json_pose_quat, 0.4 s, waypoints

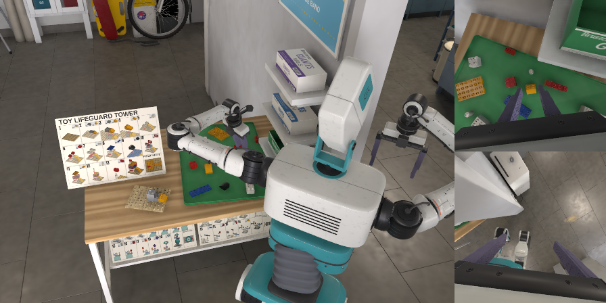R 330 -174 303, 0 0 -100, 0 -100 0, 128. L 442 456 75, 27 -12 -95, -40 -92 0, 42. Base. Camera -895 -132 1246, 69 34 -64, 46 -89 2
{"right": {"position": [0.330, -0.174, 0.303], "rotation": [0.001, -1.000, 0.000, 0.000], "gripper": 0.128}, "left": {"position": [0.442, 0.456, 0.075], "rotation": [0.029, 0.968, -0.203, 0.147], "gripper": 0.042}, "base": [0.000, 0.000, 0.000]}

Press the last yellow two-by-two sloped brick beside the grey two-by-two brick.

{"left": {"position": [0.443, 0.456, 0.047]}}
